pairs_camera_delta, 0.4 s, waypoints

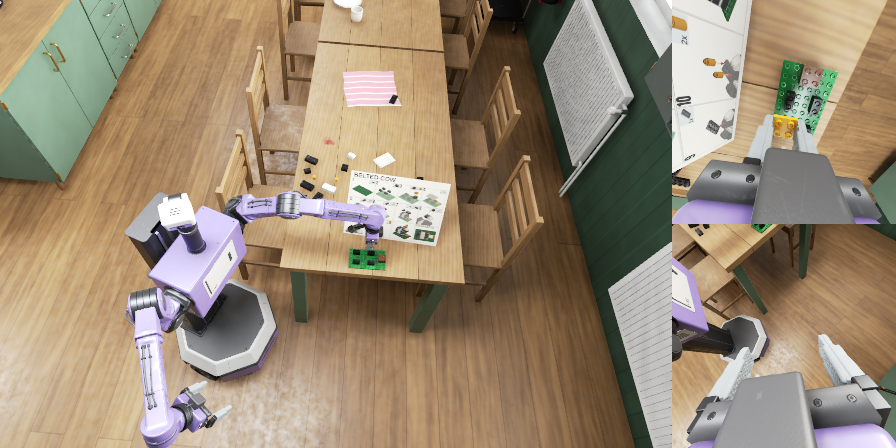R -354 506 1264, 38 1 92, 77 55 -32, 94. L 141 83 1855, -5 54 84, -4 84 -54, 31. Base. Camera 2431, 4 -55 -84

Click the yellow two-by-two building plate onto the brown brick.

R: position x=-1 y=+0 z=+0 | L: position x=+59 y=+48 z=+12 rotation rx=-0.3 ry=+0.7 rz=+0.1 grip=-29 | base forward=+0 left=+0 turn_left=+0.0
